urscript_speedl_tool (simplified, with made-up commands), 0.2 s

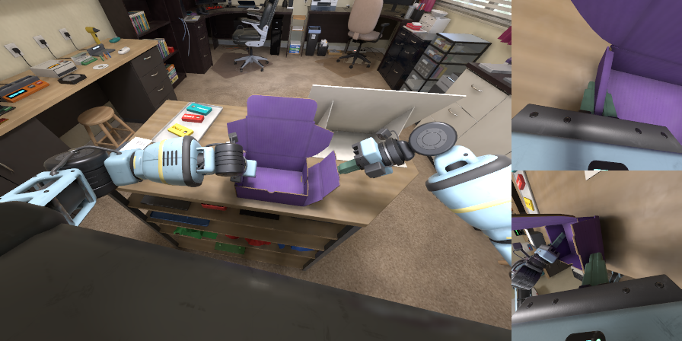R 239 395 318, -64 74 18, 75 66 -5, 0. L -46 481 386, 9 85 52, 99 -1 -15, 9. Base. Head 12 51. Camera 503, 0 78 63, 100 0 0

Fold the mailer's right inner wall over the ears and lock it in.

right: speedl(in_tool([0.000, -0.102, 0.034, -0.04, 0.15, -0.01]), a=5)
right: rq_move(255)
left: speedl(in_tool([0.000, 0.000, 0.000, 0.00, 0.00, 0.00]), a=5)
left: rq_move(244)
set_base([0.000, 0.000, 0.00])
set_head([0.00, 0.00])
